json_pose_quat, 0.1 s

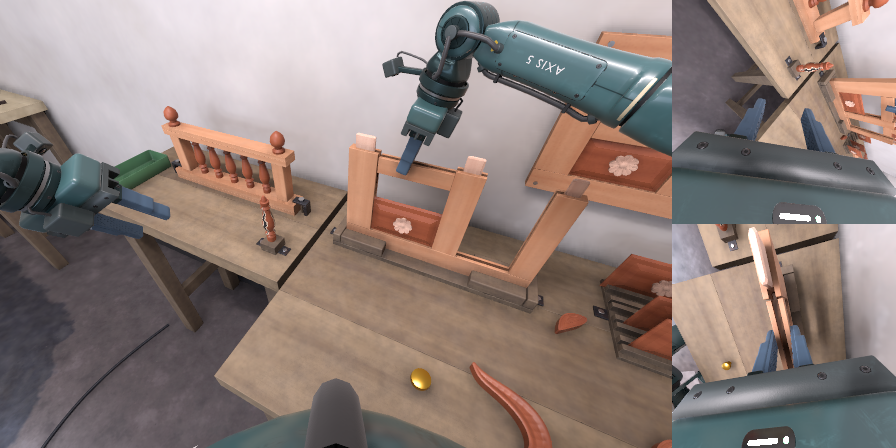R 577 -126 229, 9 20 -97, 90 -43 -1, 19. L 448 288 205, 43 -43 -79, 12 -84 53, 51. Base. Head 0 42. Camera 113 0 501, 74 0 -67, 0 -100 0
{"right": {"position": [0.577, -0.126, 0.229], "rotation": [0.062, -0.841, -0.529, -0.093], "gripper": 0.019}, "left": {"position": [0.448, 0.288, 0.205], "rotation": [0.255, 0.939, 0.119, 0.199], "gripper": 0.051}, "base": [0.000, 0.000, 0.000], "head": [0.000, 0.733]}

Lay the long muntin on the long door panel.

{"right": {"position": [0.576, -0.126, 0.204], "rotation": [0.064, -0.841, -0.529, -0.092], "gripper": 0.000}, "head": [0.001, 0.731]}
